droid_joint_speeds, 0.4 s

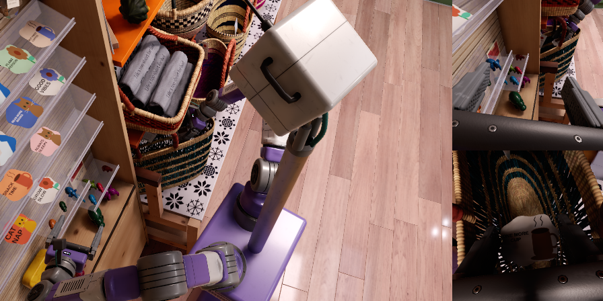R joints 60 41 31 109 16 20 79, 469 -305 310, 46 47 -76, 69 -72 -3, 76. L joints 41 8 0 103 52 85 41, 398 292 614, 39 -86 -33, -92 -33 -23, 94. Torso joints 92. Camera -72 504 1663, 21 -51 -83, -86 -49 9

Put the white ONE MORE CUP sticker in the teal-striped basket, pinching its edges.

[-0.27, 0.18, -0.20, -0.11, -0.05, -0.11, 0.09, 0.23, 0.00, 0.00, 0.00, 0.00, 0.00, 0.00, 0.00, 0.00, 0.000]
